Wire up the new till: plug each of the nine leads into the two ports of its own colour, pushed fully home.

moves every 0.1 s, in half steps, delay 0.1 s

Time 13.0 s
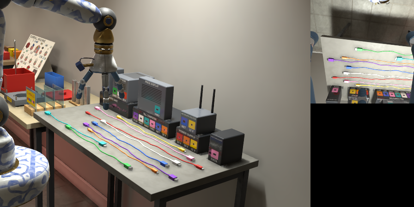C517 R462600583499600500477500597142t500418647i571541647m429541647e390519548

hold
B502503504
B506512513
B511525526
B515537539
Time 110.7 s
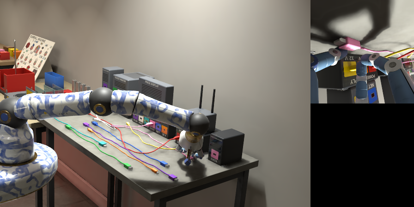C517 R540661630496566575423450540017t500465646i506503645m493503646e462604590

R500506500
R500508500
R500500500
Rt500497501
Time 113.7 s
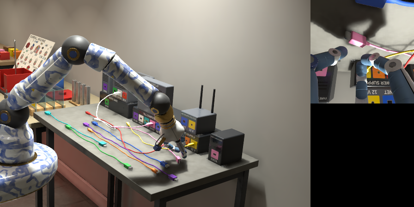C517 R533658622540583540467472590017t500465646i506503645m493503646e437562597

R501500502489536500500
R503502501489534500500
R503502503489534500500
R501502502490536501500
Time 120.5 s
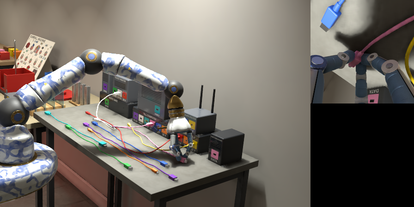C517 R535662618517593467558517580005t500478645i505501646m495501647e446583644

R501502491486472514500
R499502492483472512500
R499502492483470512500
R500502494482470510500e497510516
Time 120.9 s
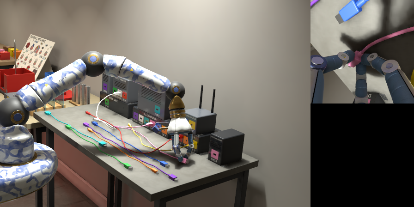C517 R535663615516590460537532587005t500478645i505501646m495501647e446584644

R501502491480472509500
R499502492480472509500
R499502492479472507500
R499504492479472507500
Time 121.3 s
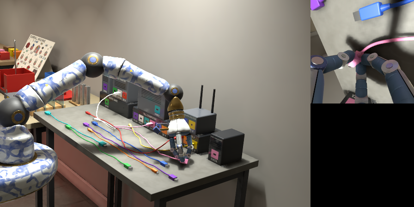C517 R535663613519585451514547587005t500478645i505501646m495501647e445585648

R497504492479472505500
R497504492480472503500
R498504494482474502500
R498506494484480502500
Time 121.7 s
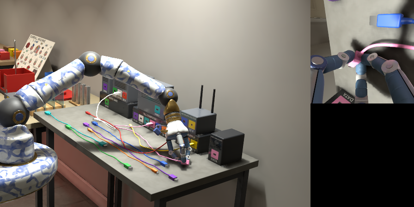C517 R535664611527578444494560580005t500478645i505501646m495501647e441585653

R499506496487486500500
R499508496492492501500
hold
Rt500518491i475487480m526487479
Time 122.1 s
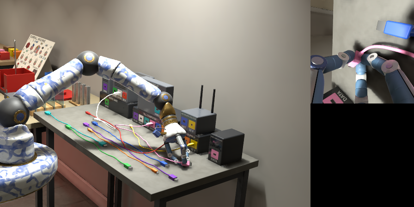C517 R535665611532573440487566574005t500478645i504500646m494500647e440586655

Rt500520490i472486477m529486476
Rt500523488i470485473m531485472
R501504497502500499500t500513494i477489482m524489481
Rt500486499i500502498m502502497
R499504498500500500500t500488498
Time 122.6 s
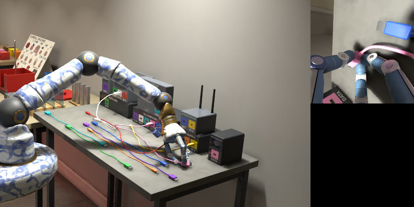C517 R535665611533573440487566574006t500477646i504500646m494500646e440586655

R500502500t500489498m502503498
Rt500491500
Rt500497502i498502500
hold
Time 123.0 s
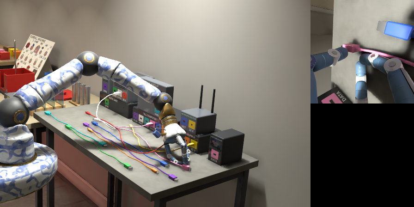C517 R535665610533573440486566574017t500463644i506500644m493502645e440586655

Rt500502502
Ri497503500
Ri498503500
Ri497504500
Ri495505499
Ri494507499
Ri492509498
R500498500i492509498m504500499
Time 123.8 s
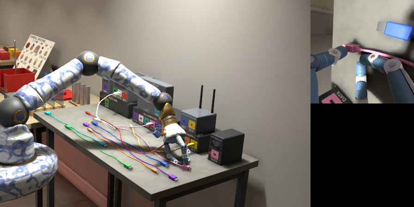C517 R535665610532573440487566574016t500465646i504501644m492502645e440586655

R500494500i492509498
R502488499506502500500i498502500
R503484501514502497500i501497500
R503482501523504494500i502494500
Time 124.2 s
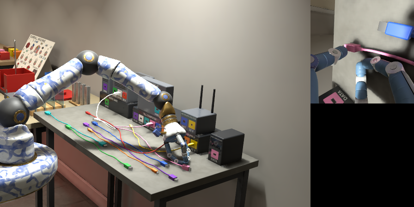C517 R535663610532575442487564576020t500465646i502508644m491503647e440583653

R501484502532506493500i501495499
R503488501535508492500
R503490503537508491500
R501492502537508489500i498498499
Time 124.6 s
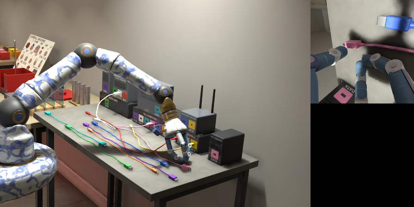C517 R536661611534585459495545589017t500465646i506504645m493501646e439573643

R501494502536510487500
R501494502535512485500
R503496501533512486500
R501496502530510487500
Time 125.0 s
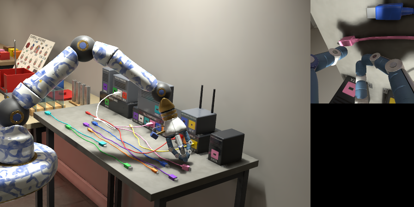C517 R536660612541589479506520598017t500465646i506504645m493501645e438566633

R501496502525508487500
R501496502518508490500
R500498500513506493500
R500500500507502495500
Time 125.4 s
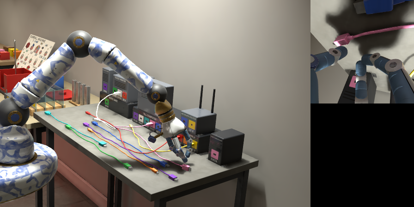C517 R537659613547588491513503599017t500465646i506504645m493501645e436563627

R500498500504500499500
hold
R500500500500500500500
R500500500
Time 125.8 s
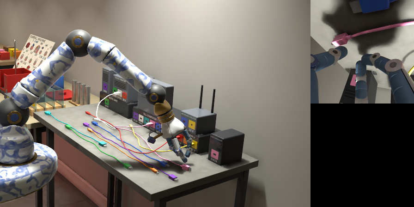C517 R537659613548587493514500599017t500465646i506504645m493501645e436562626

hold
R502500495500508500500
R502500489500520500500
R504502486500528500500e506518540
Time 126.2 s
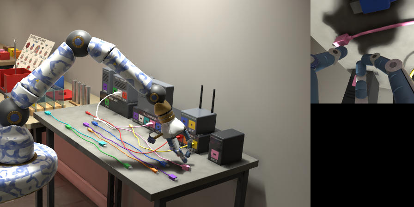C517 R537659612548587490521500598017t500465646i506504645m493501645e436563628

R507502483501534502500e509524543
R508502480500536500500e510528541
R506502481500536500500e511530538
R505508485500530500500e511530530
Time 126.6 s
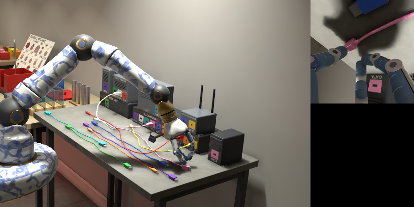C517 R538659608543588478545500589017t500465646i506504645m493501645e439569637

R504516488500520500500e512526521
R502518493500512500500e509518514
R501516497
R503512501
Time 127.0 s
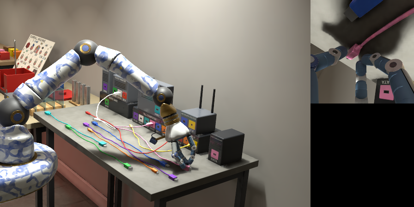C517 R539663606541588474554500584017t500465646i506504645m493501645e441573640

R504504505
R505498509
R507496508
R507494508
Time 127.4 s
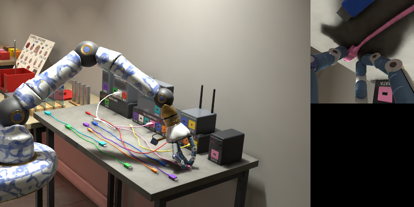C517 R540663608541587474554500584017t500465646i506504645m493501645e442574640

R510494509
R510496509
R507498508
R507498508
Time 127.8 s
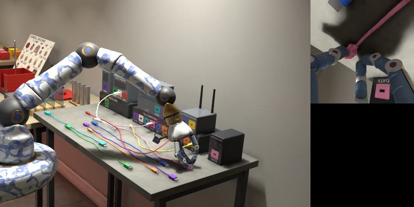C517 R542662609541588474554500584017t500465646i506504645m493501645e442575641

R507500508
R507502508
R507502508
R505502507
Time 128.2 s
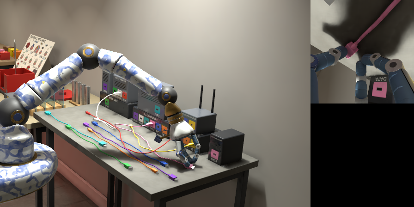C517 R543662611541587474554500584017t500465646i506504645m493501645e443577642

R504502505
hold
hold
R500496500t500501500
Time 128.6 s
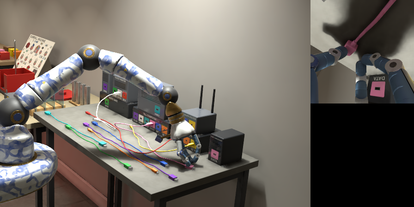C517 R544662612541587474554500584017t500465646i506504645m493501645e443577642

R499490498
R490486491
R478488485t500499501
R481494488
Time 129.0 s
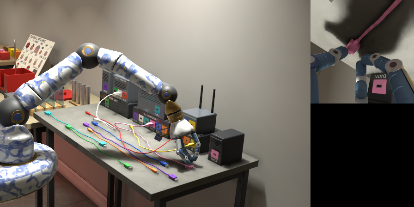C517 R541660610541587474554500584017t500465646i506504645m493501645e441574641

R492498494
hold
hold
hold
R503502501500506500500
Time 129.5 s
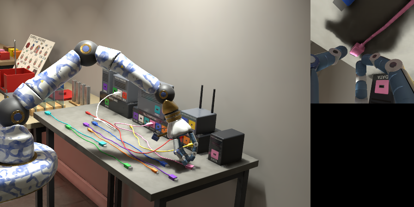C517 R540660610541587474554500584017t500464647i506504645m493501645e441573641

R508504504498514501500
R508508504498514501500
R504510501
R502510499
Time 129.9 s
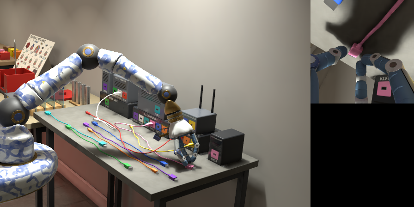C517 R542662610538587470561501580017t500464647i506504645m493501645e442577643

R500510500
R500510500
R500508500
R500506500
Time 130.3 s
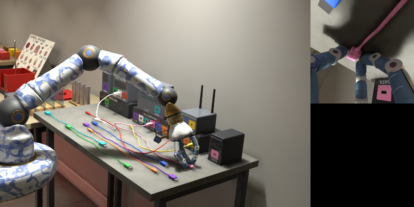C517 R542664610539587470561500580017t500464647i506504645m493501645e443578643

R497506499
R499506498
R500506500t500500499
R500500500
Rt500500499
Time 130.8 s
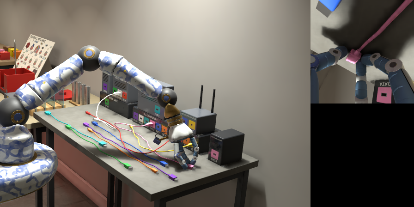C517 R541664610538587470561501580017t500465646i506504645m493501646e443578644

Rt500500499
Rt500499500
Rt500500501
Rt500500501
Ri501501501m500502501
Rt500505500i498499501m503501501
R500502500
R500506500t500505500m504500500
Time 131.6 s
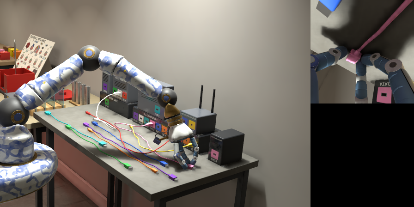C517 R541664610539587470561500580016t500467647i506503646m493502647e443578643

R502508499t500505500
Rt500505500
Rt500506500
Rt500511496i488493492m516493490
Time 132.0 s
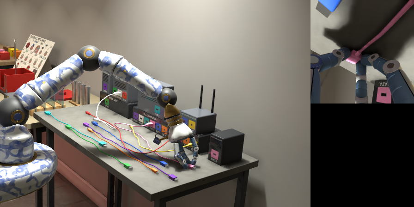C517 R541664610539587470561501580013t500471647i505503646m492503648e443579644

Rt500526487i471483474m534483471
R501494502t500538476i461477452m544477448
R501476502502498499500t500538475i460477449m544477445
R502466499502488499500t500535479i462478455m542478451
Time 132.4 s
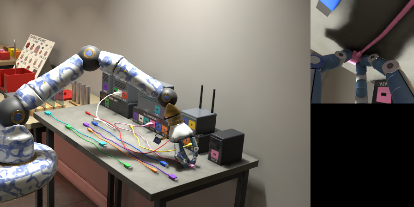C517 R542662610539587470560500580008t500475645i503502645m494502647e443577643

R506468498502478499500t500529484i466480464m538480460
R506476498502470499500t500526487i468481469m536481465
R506482498501464497500
R505484496499462498500t500527486
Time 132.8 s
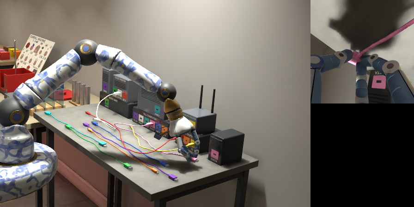C517 R543657610545587480542499591008t500475645i503502645m494502647e441570635

R505484496500462500500i468481468
R505484496502462499500
R504482494502462499500t500528485i467480466m537480462
R504482494502464499500t500530484i465479463m539479459
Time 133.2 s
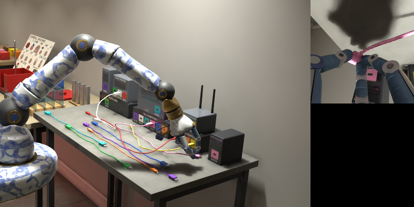C517 R544654609548587494515499599008t500475645i503502645m494502647e440565623

R505484496502464499500t500527486i468481468m536481464
R507484495502462499500
R507486495502462499500t500530484i466480464m539479460
R508488497500462500500t500533481i463478457m542478453
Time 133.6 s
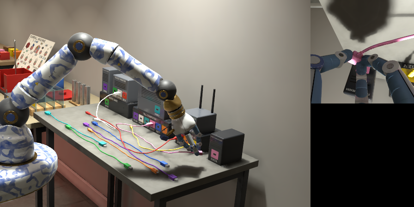C517 R545651609548587508487498599008t500475645i503502645m494502647e440563612

R508488499500462500500t500535478i462477453m543477449
R511490500503462501500t500530484i466479463m539479459
R511492500503462501500t500528485i467480466m538480462e519520470
R514496504502464499500i468481467m537480463
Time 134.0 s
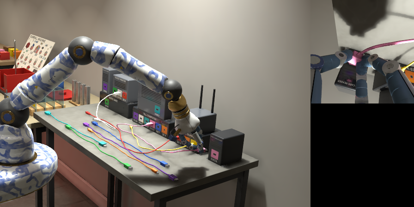C517 R548649609543587522459497591008t500475645i503502645m494502647e443566604

R515502505500464500500t500527486i468481468m537481464
R517516507500468500500
R520534510502476499500
R519542512502486499500
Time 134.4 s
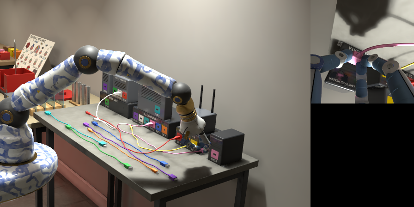C517 R551652611537587532439496579008t500475645i503502645m494502647e449574599

R514538510
R506524506
R501510502500500500500
R500502500
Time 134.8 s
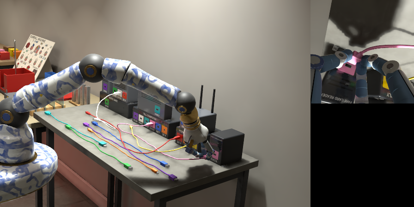C517 R553658613536587534437496578008t500475645i503502645m494502647e452578599

hold
hold
Ri469481469m536481465
R501498502499500498500t500525488i470482472m535482468
R504498505499500496500t500524488i471483472m534482469
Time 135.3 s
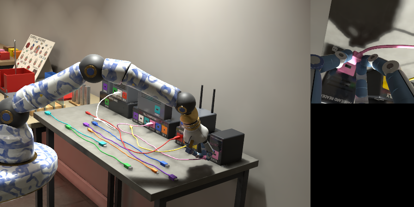C517 R553658613536587533437496578008t500475645i503502645m494502647e452578599

R505500507501498496500t500523489i471483474m533483470
R505500507501498496500i472483474m533483471
R506500506501498496500
R507498508501498496500i472483475
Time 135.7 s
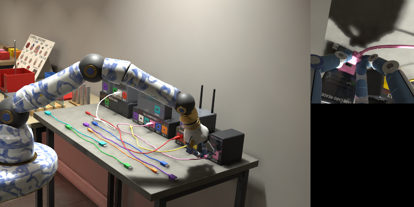C517 R554658614539586534436498577008t500474645i503502645m494502647e452578599

R506500506500498494500t500522490i473484475m532483472
R505498507
R505498507501500496500
R506500506i473484476
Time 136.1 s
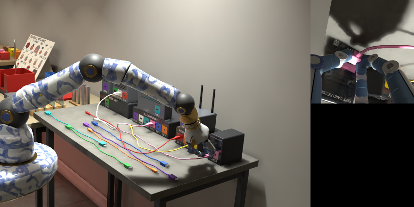C517 R556658616542584534435501576008t500474645i503502645m494502647e452578599

R508502506500500500500
R509502507
R507502508
R500500500t500525487i470482471m535482467
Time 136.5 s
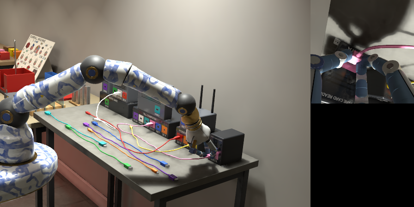C517 R557658617541584534435501576008t500474645i503502645m494502647e453579600

R497500499t500527486i468481469m536481465
hold
R500498500
hold
